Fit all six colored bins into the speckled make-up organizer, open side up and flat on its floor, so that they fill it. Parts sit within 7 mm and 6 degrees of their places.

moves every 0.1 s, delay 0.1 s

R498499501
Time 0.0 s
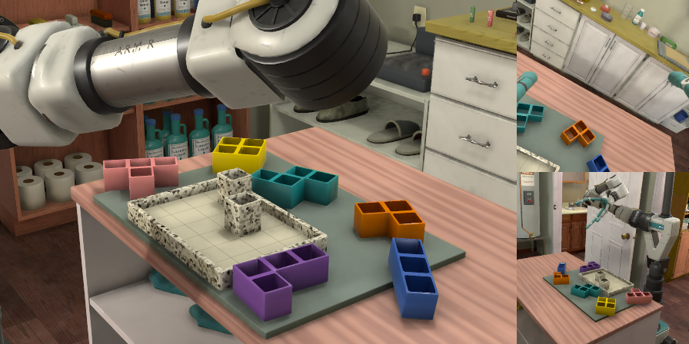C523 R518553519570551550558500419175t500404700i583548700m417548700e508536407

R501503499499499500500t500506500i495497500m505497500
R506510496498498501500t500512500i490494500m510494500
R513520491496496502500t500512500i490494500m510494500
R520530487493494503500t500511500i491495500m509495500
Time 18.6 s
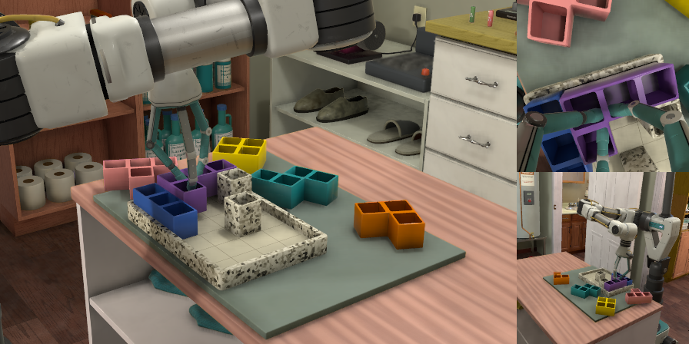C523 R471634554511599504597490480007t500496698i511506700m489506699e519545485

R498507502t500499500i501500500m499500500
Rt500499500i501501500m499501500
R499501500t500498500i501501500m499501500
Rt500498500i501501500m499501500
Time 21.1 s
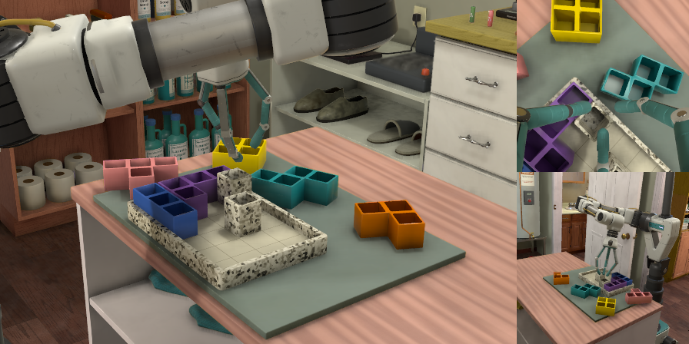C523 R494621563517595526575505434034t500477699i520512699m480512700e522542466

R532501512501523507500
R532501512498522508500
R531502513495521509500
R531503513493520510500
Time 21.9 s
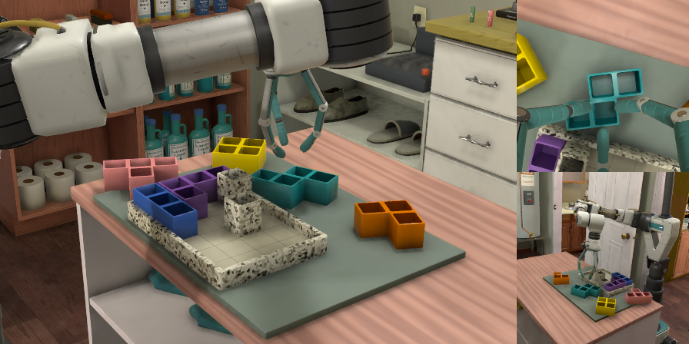C523 R515623570508599511534508406034t500477699i520512699m480512700e522547474

R512512506492508505500
R506510504495505503500
R502506502
R500502500499501501500
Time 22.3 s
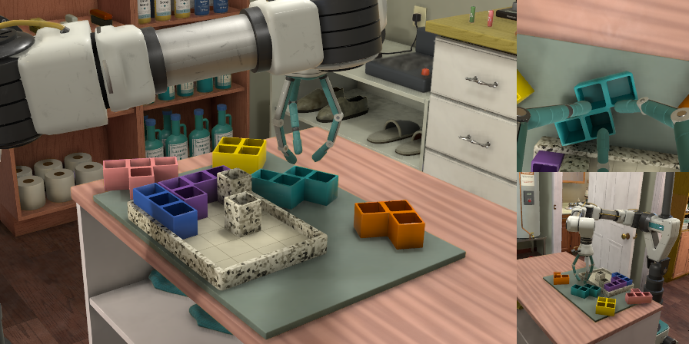C523 R520628572501600501523501403034t500477699i520512699m480512700e520550482

hold
hold
hold
R499506501
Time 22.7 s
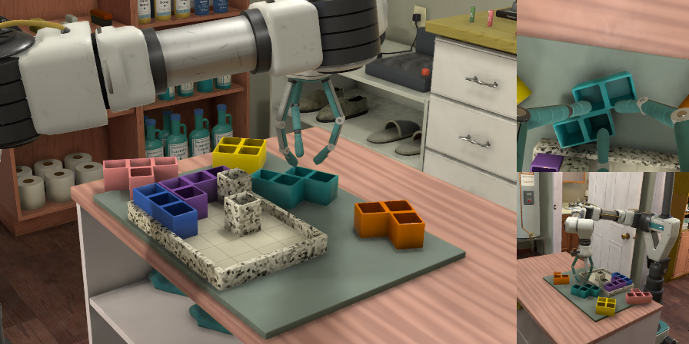C523 R520629571500600500522500403034t500477699i520512699m480512700e520551482

R499512501500500499500
R499518500
R499520500
R499519500
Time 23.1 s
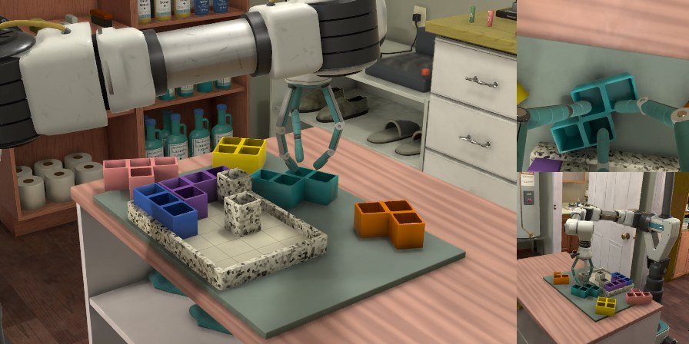C523 R520632572500600500522500403034t500477699i520512699m480512700e520553483

R499517500t500502500i498499500m502498500
R499514499t500504500i496498500m504497500e500506499
R499510498t500504500m504497500e500503499
R499505498t500504500i496498500m505498500
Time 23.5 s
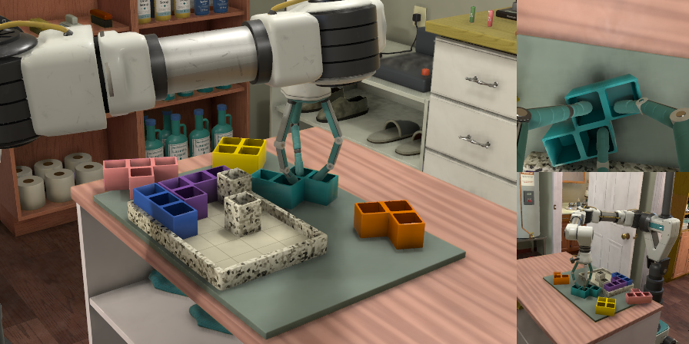C523 R520638571500600500522500403029t500479699i519511699m482510700e521556483

R499502497t500504500i496497500m505498500
Rt500504500i496497500m504498500
Rt500504500i496498500m505497500
Rt500504500i495498500
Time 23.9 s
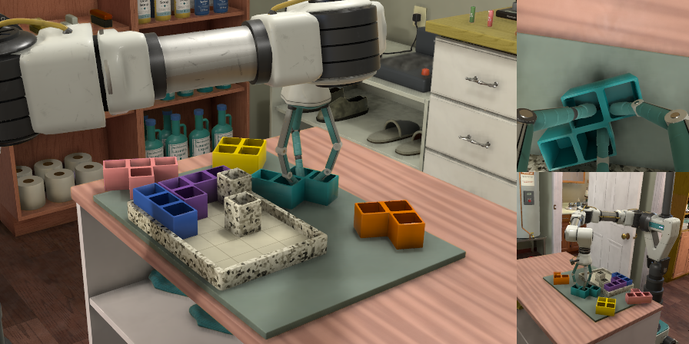C523 R520640571500600500522500403020t500484699i515508700m486508700e521556482

Rt500504501i495498500m501500500
Rt500504500i494498499
Rt500505500i493497499
Rt500506500i497500499
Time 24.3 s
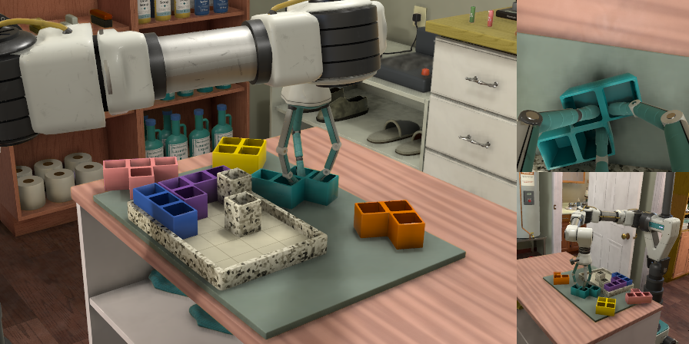C523 R520640571500600500522500403014t500489700i513506700m487506700e521555482

Rt500505500i498500499
R499496500t500507497i488494495m513495495
R499489500501500499500t500514493i475485489m524487490
R498478499503501498500t500522489i465479482m534481483
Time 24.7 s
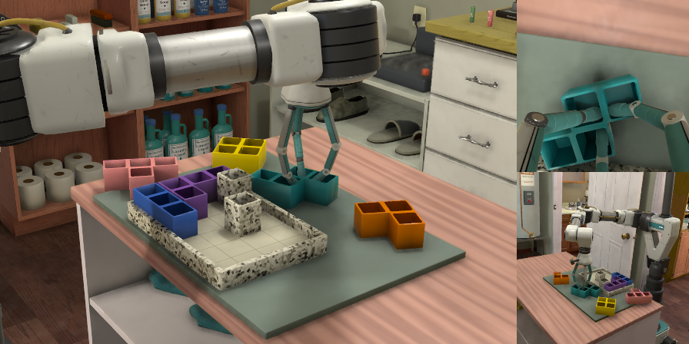C523 R520640571500600500522500403011t500494700i512507700m486507700e521555482

R496466497507504495500i467481483m533483484
R492459493511506492500m532485484
R488455489513508491500
R482456483513510492500
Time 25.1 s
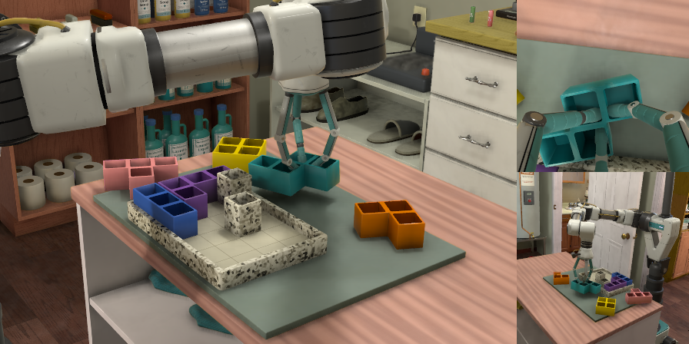C523 R520633570504600504520503402007t500495698i510506700m488505699e522551477

R475459475511513495500
R469467469506514499500
R465478464500515504500
R464489463495515508500
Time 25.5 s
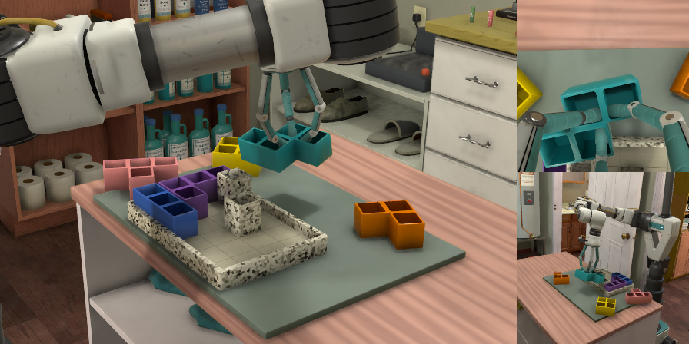C523 R515619565514598517509516402007t500495698i510506700m488505699e522543464

R465496465491513510500e500496489
R468501468489511510500e500499496
R472506472490509509500e500500498
R477509478491507507500m533486484e501504498
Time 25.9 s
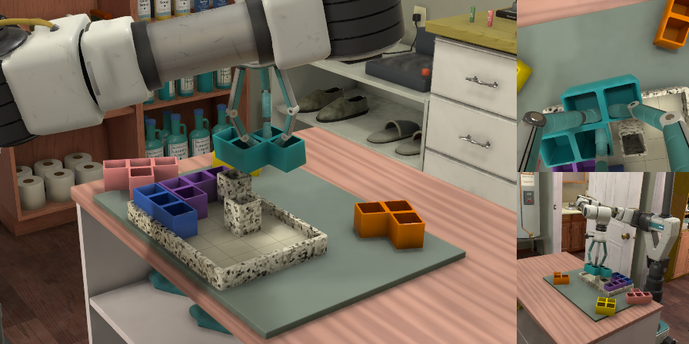C523 R504616553508599511492511401007t500495698i510506700m488505699e522541460

R484512485494505505500
R490511491496503503500
hold
hold
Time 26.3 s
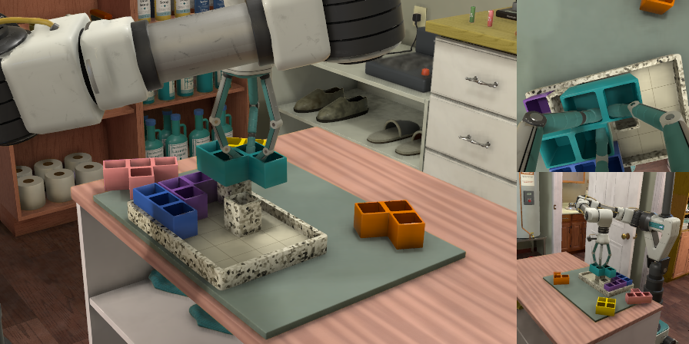C523 R496620545501600501483501401007t500495698i511506700m488505699e523542460

hold
hold
R499500500500499502500
R499501500499498503500
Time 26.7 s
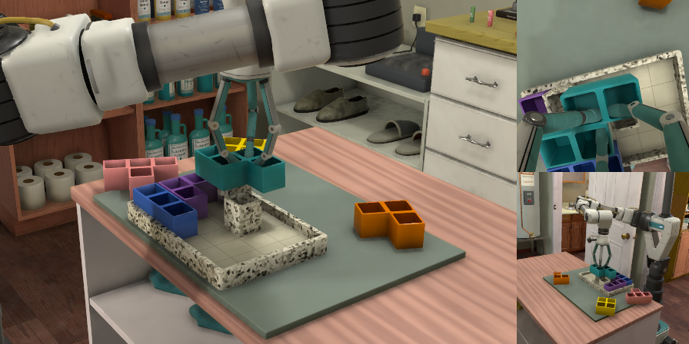C523 R496621544500600500483500401007t500495698i511506700m488505699e523543460

R499503500499498503500
R499506500
R498509501
R499512500
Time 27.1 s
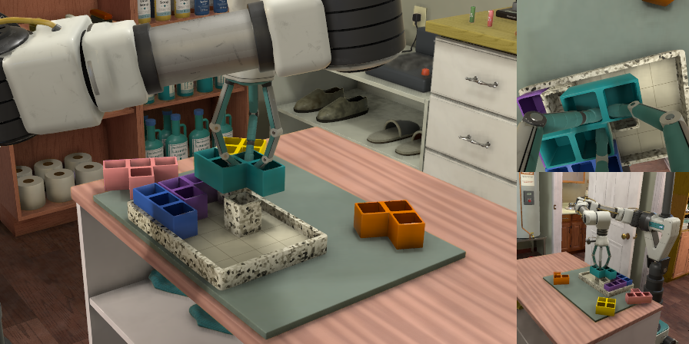C523 R496622544497600499485499401007t500495698i511506700m488505699e523544460

R499514500
R498515500
R498515500
R498515500
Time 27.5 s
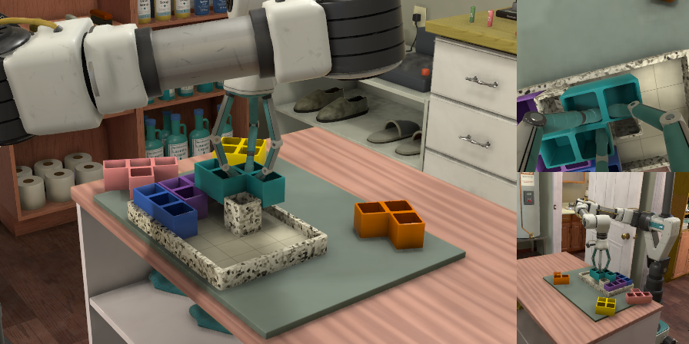C523 R496628544497600499485499401007t500495698i511506700m488505699e523547460

R498514500t500520491m533487484
R498514500
R498513500
R499513501t500515493i475486488m526490489
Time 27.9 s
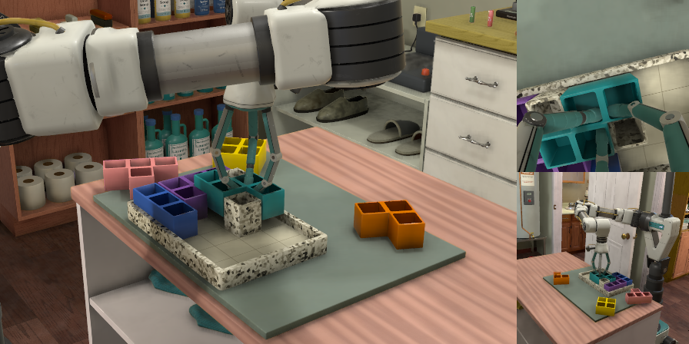C523 R496633544497600499485499401007t500495698i511506700m488506699e524549461

R499510501t500505498i491495497m509496497
R499508501t500499500i501500500m499500500
Rt500499500i501501500m499501500
Rt500499500i501501500m499501500
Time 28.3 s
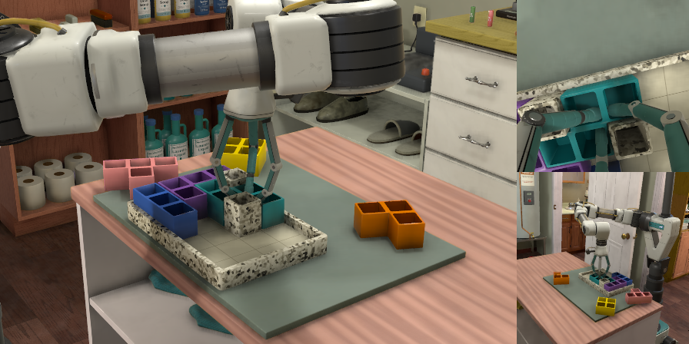C523 R496637544497600499485499401010t500494698i512506700m487506700e524551461

Rt500498500i501501500m499501500
Rt500492500i504503500m496503500
Rt500487501i506504500m494505500
Rt500491501i506504500m493506500
Ri501501500m497503500
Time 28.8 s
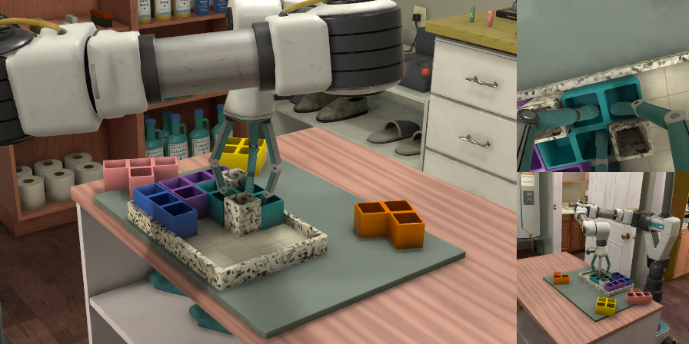C523 R496637544497600499485499401018t500488698i515508700m484507699e524552461

Ri499499500m502500500
Ri498499500m504498500
R499493501
R499485502
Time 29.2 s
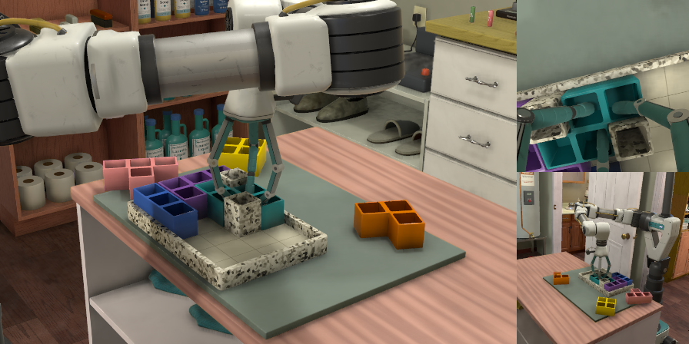C523 R496637544497600499485499401028t500481699i517510700m481511700e524552461

R498473505501501499500t500494500i505503500m496502500
R497463509503502498500t500488500i510505500m490505500e497479500
R495461517507505495500t500484500i514508500m486508500e496477503
R493469527511509493500t500483500i515509500m485509500
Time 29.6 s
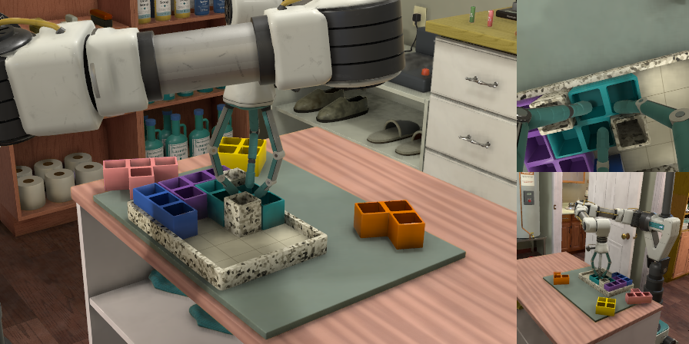C523 R496630545498600500484500401036t500475700i521512700m479512700e524548461

R491480534514512492500t500486500i513508500m487508500
R491489537516514492500
R490494537518514493500
R491496536518515494500
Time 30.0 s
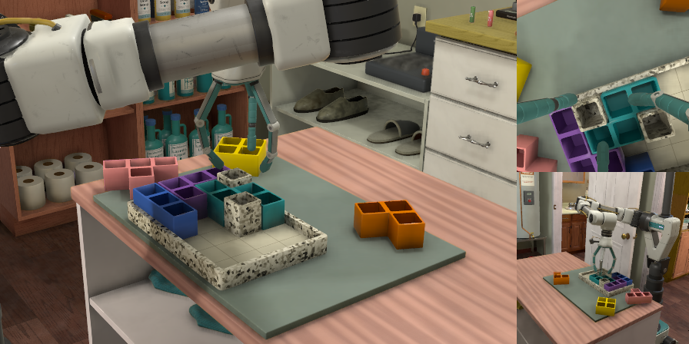C523 R494622556507599514473515405074t500456700i538522700m462522700e522543465

R491497536518515496500
R491498537518516498500
R491499540516517501500e497503520
R491500544512518504500e496503527
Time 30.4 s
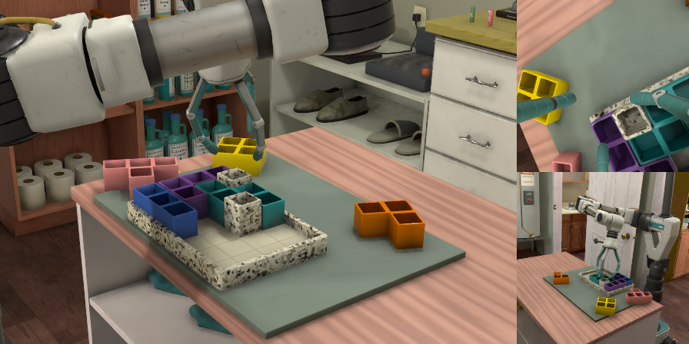C523 R493621569517594531459535416076t500456700i539523700m461522700e522542469

R492500546506518508500
R493500547499518510500
R494501545493516512500
R495502543489515512500
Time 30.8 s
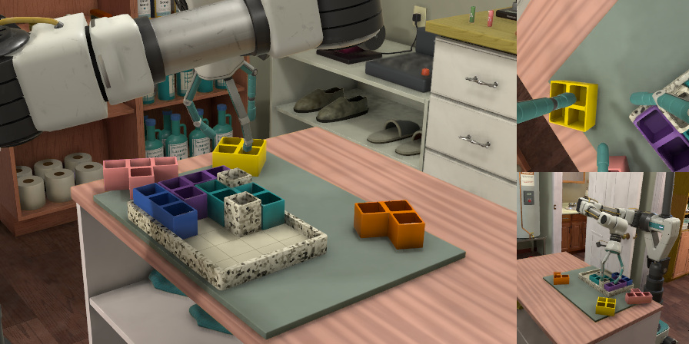C523 R491621582518591537443540429076t500456700i539523700m461522700e519543481

R495504540487514512500
R495506539485513511500
R495508536484511510500
R495511532485509508500
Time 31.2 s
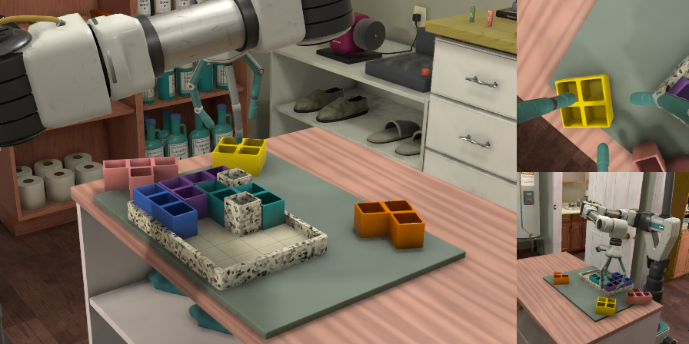C523 R489623597509598520425519437076t500456700i539523700m461522700e513547499

R496513525487507506500
R498513517490505504500
R498511509493504503500
hold
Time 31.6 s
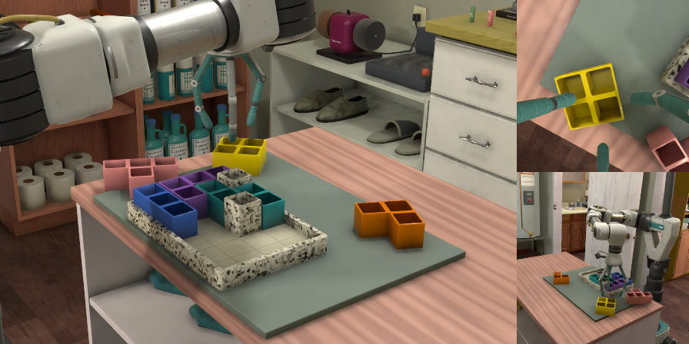C523 R487627605501600503418503443076t500456700i539523700m461522700e503551515

R499502501
hold
hold
hold
R498506500
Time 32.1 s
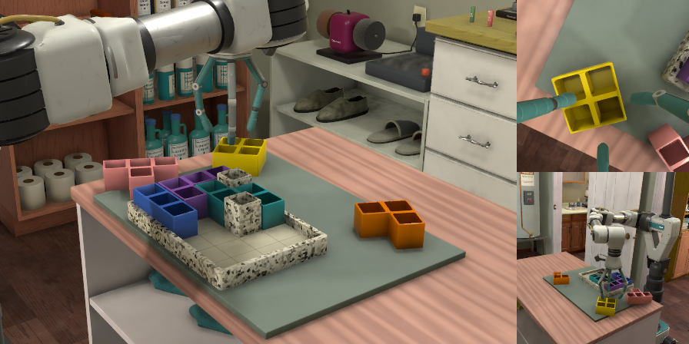C523 R487629606500600500417500444076t500456700i539523700m461522700e502553518

R498513500
R498519500501499499500
R498520500
R499519500
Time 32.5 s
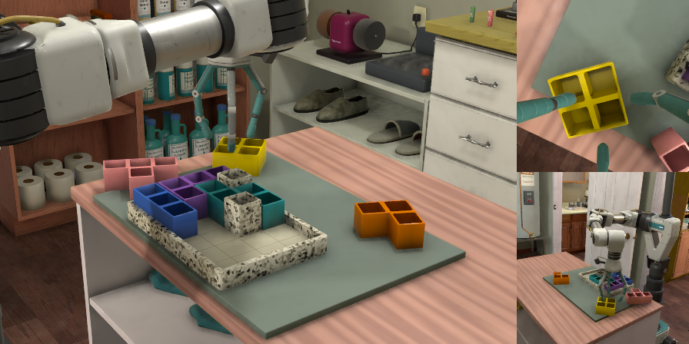C523 R487634606500600500417500444076t500456700i539523700m461522700e502554518

R499517500t500503500i497498500m502498500
R498514500t500505500i496497500m504497500
R498510500t500505500i495497500m504497500
R498506500t500505500i495497500m505498500
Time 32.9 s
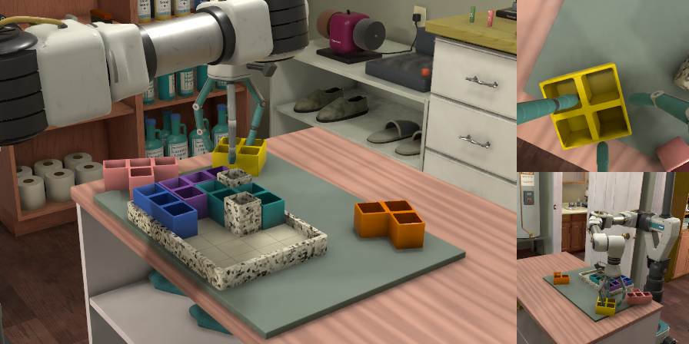C523 R487639606500600501418501443069t500459700i536521700m464520700e502558518

Rt500505500i495497500m505498500
Rt500505500i495497500m505498500
Rt500505500i495497500m505497500
Rt500501500i499500500m505497500
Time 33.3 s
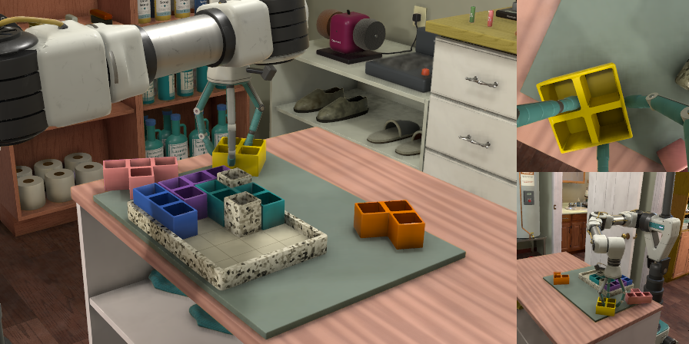C523 R487641606500600501418501443058t500465700i531518700m469518700e502558518

Rt500504499i494496498m506496498
R499494500t500512497i484491496m515491496
R498485500501500499500t500520495i475486492m523486493
R499472496504498498500t500521495i474485492m524486493
R499460491509496496500
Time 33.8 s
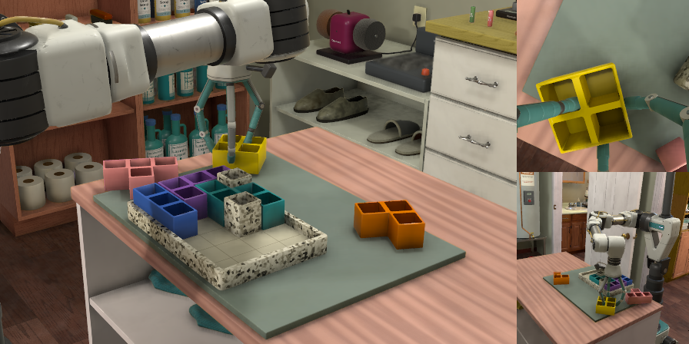C523 R487638606501600501418501443054t500467699i529517699m471517699e502558517

R501454481513493494500m525485492
R503453470516491492500
R505459460517489490500
R507468452516488489500
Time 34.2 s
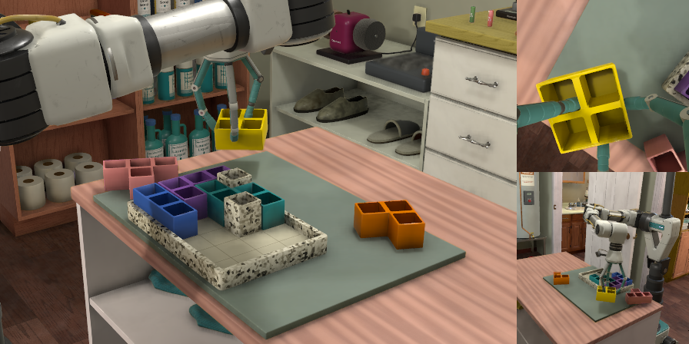C523 R489624600507598516423516438054t500467699i529517699m471517699e509549506

R508477445514487488500
R509484441511486487500i476484493m524485493e522485427
R510490438506485488500e516488431
R511494436499484489500e511490437
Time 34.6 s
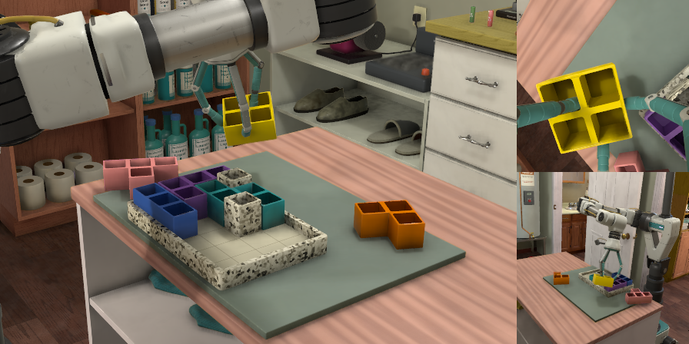C523 R493616584517592534436537432054t500467699i529517699m471517699e519542483

R513497437493484492500e509494442
R514498438488484495500
R514497440484484498500
R514498441482484501500
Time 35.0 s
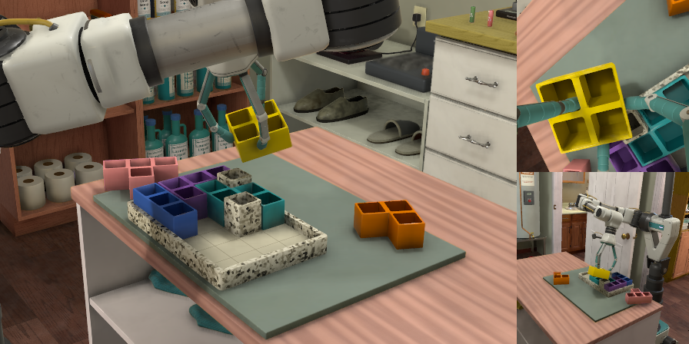C523 R498616562519593531453537419054t500467699i529517699m471517699e522539462

R514498443482485503500
R514499443483485506500
R514500442484486507500e498507457
R514502442486487507500
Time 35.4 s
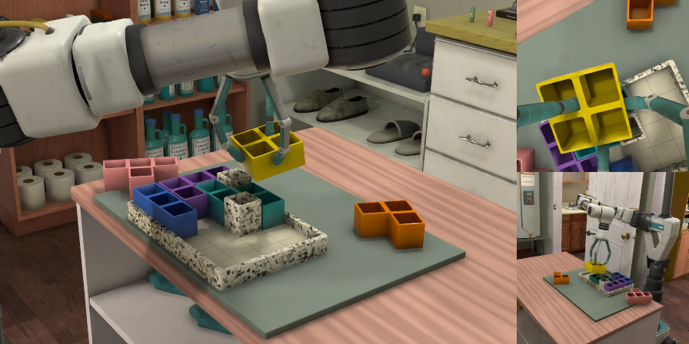C523 R502616544513598517466520408054t500467699i529517699m471517699e522540449

R513504446488489507500
R511506453491491506500i477483492
R509509463494493505500
R506511474496495503500
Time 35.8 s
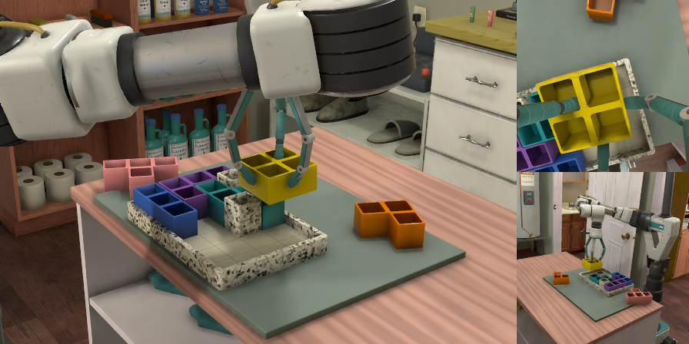C523 R506618524502600503479504402054t500467699i529517699m472517699e521543435

R503509485
R501505493
R499502498499499500500
hold
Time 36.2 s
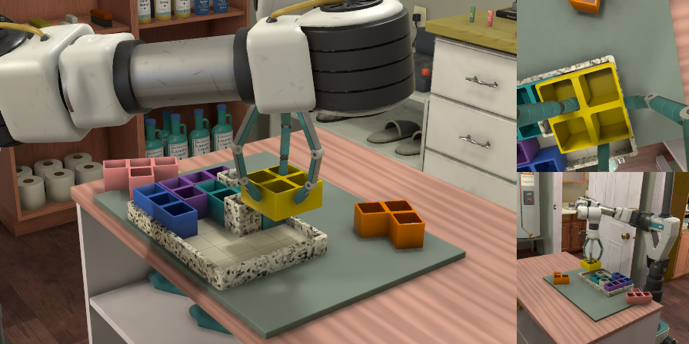C523 R508621518500600501482501402054t500466699i529516699m472517699e520546430

hold
hold
R498499500501501500500
R498501500i476485493m522484493
R498503500
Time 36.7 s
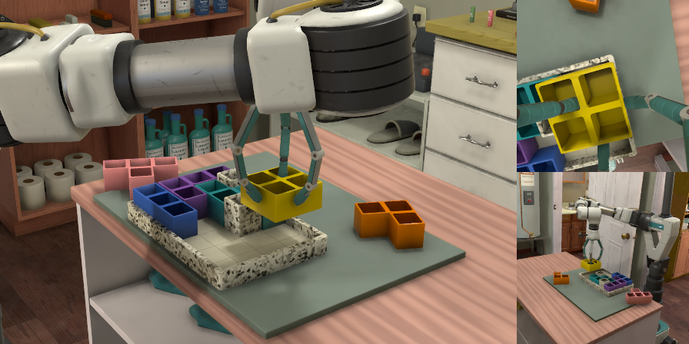C523 R508621518500600500483500401054t500466699i529516699m472517699e520546430

R498506500501501500500
R499509501
R499512501
R499513501
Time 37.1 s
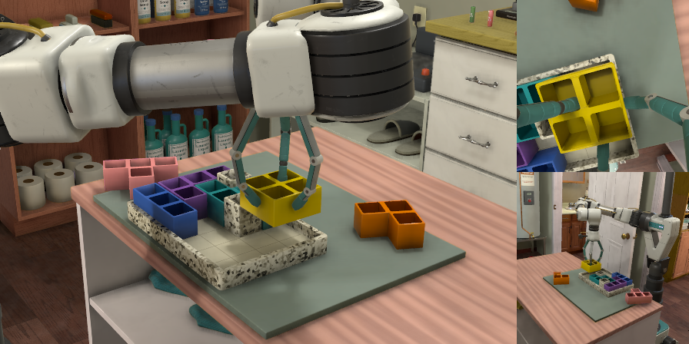C523 R507623518500600501482501402054t500466699i529517699m471517699e520548429

R498514501
R497515501
R496515502e501506500
R497515501e500503499
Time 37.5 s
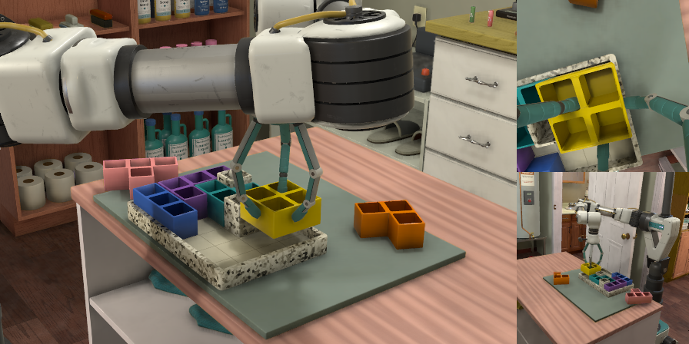C523 R507629518500600502481501402054t500466699i529517699m471517699e520550430

R497514501e500504499
R499513501
R499513501t500515497i482488495m517488495
R500511501t500505499i494496499m506496499
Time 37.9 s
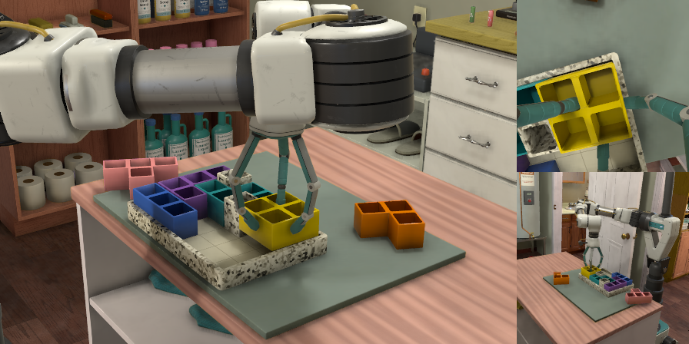C523 R507634518500600502481502402054t500466699i529517699m471517699e521551430

R500507501t500499500i501500500m499500500
Rt500499500i501501500m499501500
R499501500t500499500i501501500m499501500
Rt500498500i502501500m498501500
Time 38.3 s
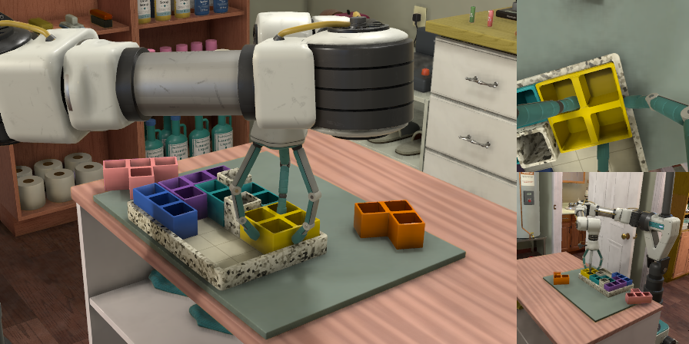C523 R507637519500600502481502402058t500464699i531518699m470518700e521553431

Rt500496500i503502500m497502500
Rt500496500
Ri502501500m498501500
R499494501m498500500
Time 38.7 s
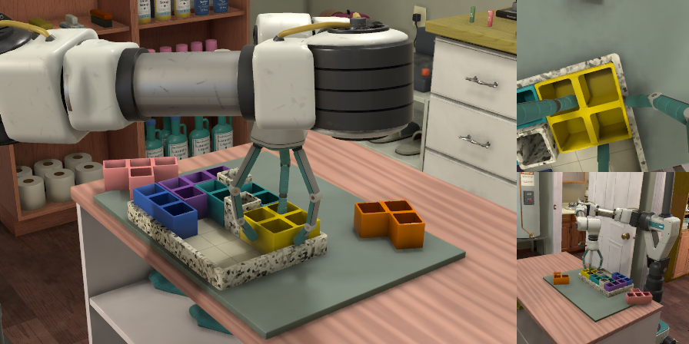C523 R507638518500600502481502402065t500460699i534520699m467520699e521553431

R499484501
R497472503500499500500t500505500i495497500m505497500
R492461507501497499500t500511500i490494500m510494500
R483461516503493497500t500511500i490494500m510494500
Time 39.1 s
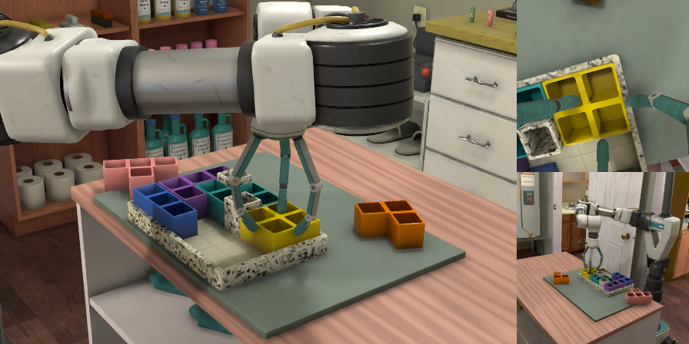C523 R507634519500600502482502402065t500461699i533519699m467519699e521551430

R471468530505488494500t500511500i491495500m509495500e503482523
R461480539506484492500t500504500i494497499m506497499e504481537
R458488544507481491500t500500501i499499500m501499500
R458493543507479492500t500501500i499499500m501499500
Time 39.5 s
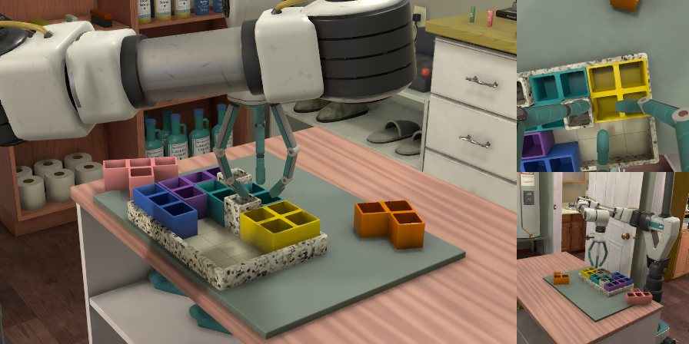C523 R499623529506600508496508400036t500474699i521512699m479512699e522545438

R460497540507478493500t500509498i490494497m510494497
R461498539507478493500t500503500i499500500m501500500
R463498539507477494500t500505499i494497499m506497499e499496539
R463499539505477494500t500497501i505503502m495503502e498494541
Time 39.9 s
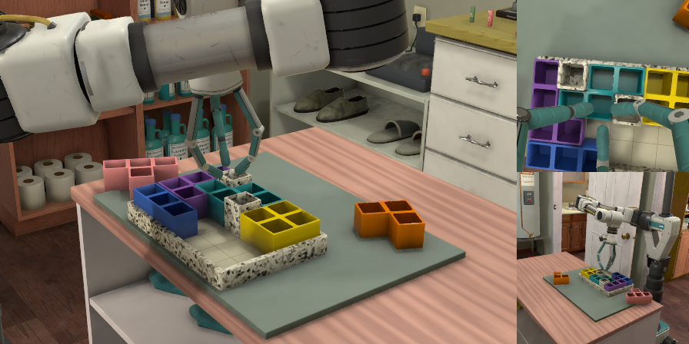C523 R486622543511598517521515403027t500479699i517510698m483510698e523542453

R463499539504477495500
R463499540501477496500
R463499541499476498500
R463500542497476499500
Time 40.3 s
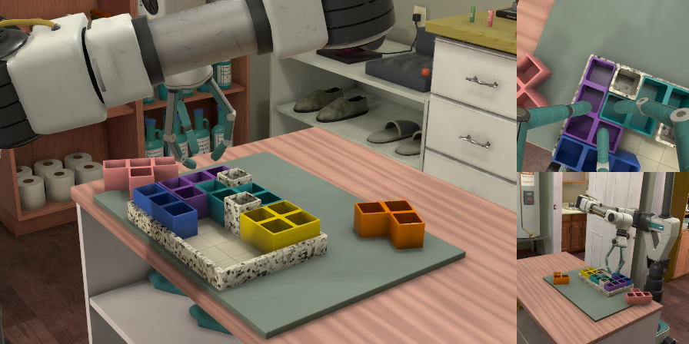C523 R475621557511597524547516413033t500477699i520512699m480511699e521540469

R463501543494477500500
R463502544491478501500
R463503545489480502500e476506562
R465506543488482502500
